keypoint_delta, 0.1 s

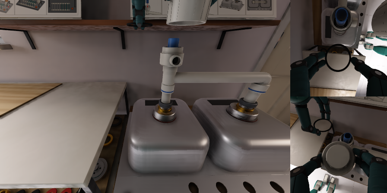R 86 -78 253, -20 81 55, 94 0 35, 69, tips 0 -45 145, 12 41 147, -12 42 147. L -18 -49 356, 0 100 1, 5 1 -100, 62, tips 0 39 146, 12 -40 147, -12 -40 147. Base. Head 0 30. Camera 267, 0 50 87, 100 0 0

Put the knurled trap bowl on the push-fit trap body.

R500500500514500505486500495t500529494i500475495m500476496 L500500500500500504500500495t500500500i500501500m500501500 B501475501
